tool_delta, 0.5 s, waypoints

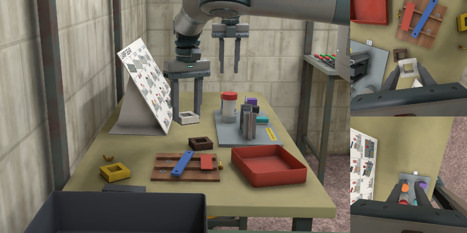R 196 286 1530, 0 100 0, 100 0 -3, 40. L 32 362 1197, -1 100 0, -92 -1 -39, 58. Base. Camera 454, 0 29 96, 100 0 0

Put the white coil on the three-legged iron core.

R500500500 L511308461501500547495 B500500500
